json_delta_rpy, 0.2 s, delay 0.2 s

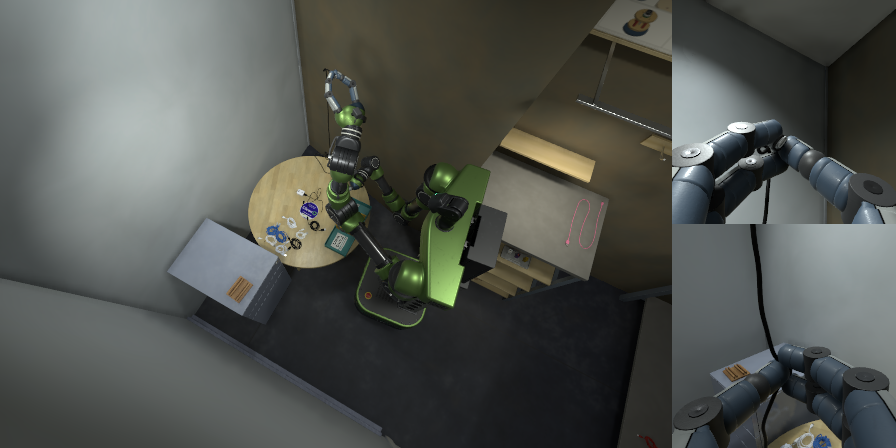R 526 -149 532, 75 66 1, 66 -75 0, 0, tips 0 -5 146, 12 5 147, -12 5 147. L 511 -116 1274, 64 -50 59, -62 -79 1, 0, tips 0 5 145, 12 -10 147, -12 -3 145. Base. Camera 245 548 1984, 13 -34 -93, -93 -38 1

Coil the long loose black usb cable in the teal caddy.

{"right": {"position": {"x": 0.0, "y": -0.1, "z": -19.8}}}
